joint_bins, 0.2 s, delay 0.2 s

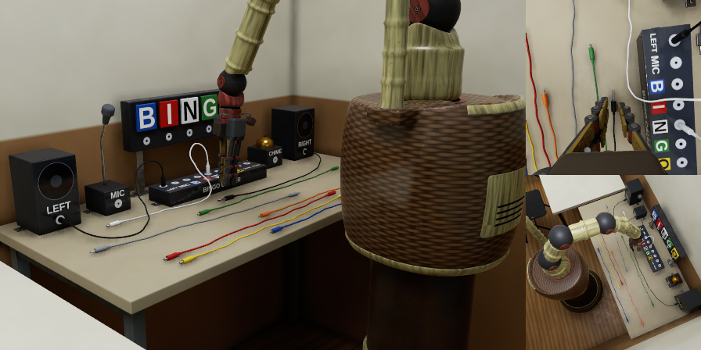R joints -10 33 56 64 13 28 -95, 601 130 852, -1 10 -99, 100 7 0, 20. Torso joints 393. Base. Camera -696 1089 1308, 73 -62 -27, -65 -76 0

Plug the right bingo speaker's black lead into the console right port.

129 136 126 125 113 126 141 39 128 128 128 128
